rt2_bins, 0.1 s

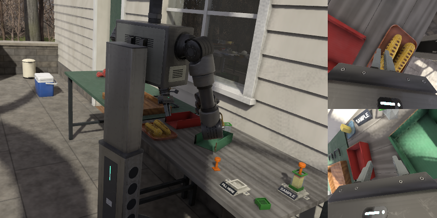R 472 -68 132, 55 25 -79, -23 -87 -44, 57. L 380 141 106, -13 -45 -88, -98 -5 17, 10. Base. Camera -972 -1021 724, 71 63 -31, 68 -72 9

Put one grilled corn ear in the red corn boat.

0 128 128 128 128 128 128 123 128 128 128 128 128 128 238 128 128 128
